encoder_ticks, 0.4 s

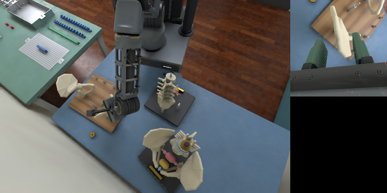R joints -6 36 104 -50 55 -95, 523 -66 251, 4 -63 -78, -70 -58 43, 51. Torso joints 551. Base. Camera 655 202 868, -36 -19 -91, -31 95 -7
1974,2452,3229,1481,2677,963,51,551,0,0,2048

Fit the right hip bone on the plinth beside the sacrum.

2010,2502,3234,1431,2626,1000,37,551,0,0,2048
